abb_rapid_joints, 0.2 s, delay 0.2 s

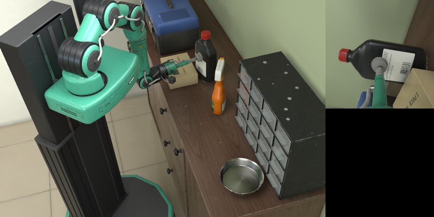R joints -93 63 47 70 35 -89 -105, 187 541 127, 53 85 -1, 21 -14 -97, 0. Torso joints 817. Camera 833 -687 1185, -42 58 -70, 85 51 -8
MoveAbsJ [-92.6,62.8,47.3,69.9,34.5,-89.4,-104.7], vmax, fine, tool0;
g_MoveTo 0.0;
Set_torso [817.3];

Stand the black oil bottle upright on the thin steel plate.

MoveAbsJ [-92.1,63.1,47.2,69.5,34.0,-89.7,-104.4], vmax, fine, tool0;
